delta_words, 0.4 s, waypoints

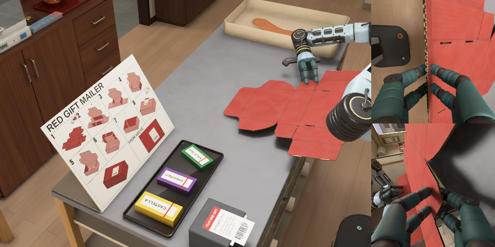R 474 864 1273, 4 32 -95, 19 93 32, 4, tips 19 -9 131, 19 11 131, -19 9 132, -19 -11 131. L 532 769 983, -21 97 11, -86 -24 46, 0, tips 19 0 129, 19 -12 129, -19 -12 129, -19 0 128. Base. Camera 1764, -1 64 77, 100 1 0

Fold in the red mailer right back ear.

R left 24 down 2 away 13 tipaway 11 tipleft 19 close 4t500520490i500472484m500470482r500528484 L left 26 down 33 away 18 tipnear 1 ccw 1 tipright 3t500475481i500540469m500540468r500465467 B500500500
